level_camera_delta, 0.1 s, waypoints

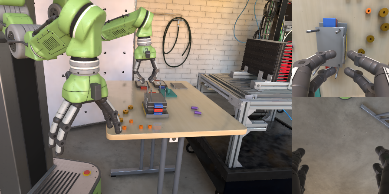R -122 260 450, 0 100 0, 74 0 68, 126, tips 18 -74 147, 18 74 147, -18 74 147, -18 -74 147. L 17 246 935, 12 99 1, -98 12 -13, 19, tips 19 20 146, 18 -16 146, -18 -16 146, -18 16 146. Base. Camera 1099, 2 33 94, 100 -5 0

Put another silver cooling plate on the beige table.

R500500500500499500500 L500556500500501500501t500498500i500498501m500498500r500502501 B500500500
